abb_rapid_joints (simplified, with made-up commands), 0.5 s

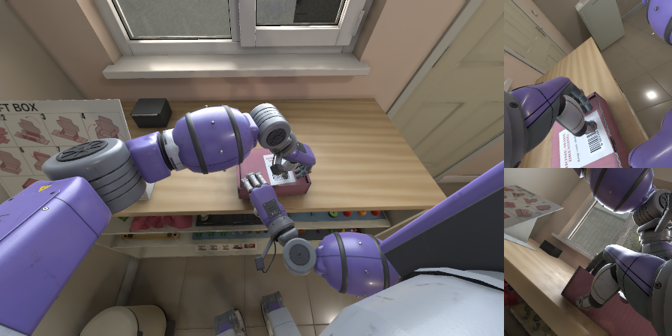R joints 10 44 -60 122 -76 -57 99, 358 -95 911, 75 11 -66, 65 10 75, 56, tips 15 12 125, 21 83 126, 4 84 125, -12 82 121. L joints 84 -3 -90 83 70 -56 -11, 355 -229 944, 8 7 -99, 9 99 8, 23, tips 15 -27 124, 21 -65 125, 4 -66 125, -12 -67 122. Torso joints 505. Base. Head -18 54. Camera 110 -22 1390, 56 -18 -81, -31 -95 0
T_ROB_R: MoveAbsJ [10.0,44.2,-60.0,122.3,-75.5,-57.1,98.6], v10, fine, tool0;
T_ROB_R: g_MoveTo 55.9;
T_ROB_R: Set_thumb [14.8,12.4,124.9];
T_ROB_R: Set_index [21.0,82.9,125.6];
T_ROB_R: Set_middle [3.6,83.7,125.4];
T_ROB_R: Set_ring [-12.3,81.7,121.2];
T_ROB_L: MoveAbsJ [83.7,-3.3,-89.9,82.9,70.3,-55.9,-11.1], v10, fine, tool0;
T_ROB_L: g_MoveTo 23.4;
T_ROB_L: Set_thumb [14.8,-27.1,124.1];
T_ROB_L: Set_index [20.6,-64.8,124.9];
T_ROB_L: Set_middle [3.8,-66.4,125.2];
T_ROB_L: Set_ring [-12.1,-67.1,122.0];
Set_torso [504.8];
Set_base [0.0,0.0,0.0];
Set_head [-18.0,54.1];

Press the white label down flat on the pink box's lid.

T_ROB_R: MoveAbsJ [10.3,44.1,-60.0,121.8,-74.9,-56.7,98.7], v20, fine, tool0;
T_ROB_R: g_MoveTo 41.7;
T_ROB_R: Set_thumb [14.8,12.3,124.9];
T_ROB_R: Set_index [21.0,79.6,125.5];
T_ROB_R: Set_middle [4.6,79.4,125.3];
T_ROB_R: Set_ring [-12.2,81.7,121.1];
T_ROB_L: MoveAbsJ [83.4,-1.7,-90.1,83.8,70.3,-55.9,-11.7], v30, fine, tool0;
T_ROB_L: g_MoveTo 24.3;
T_ROB_L: Set_thumb [15.4,-26.6,124.0];
T_ROB_L: Set_index [21.0,-66.4,124.9];
T_ROB_L: Set_middle [3.9,-67.0,125.0];
T_ROB_L: Set_ring [-12.1,-67.0,122.0];
Set_torso [503.9];
Set_base [-0.1,0.1,0.0];
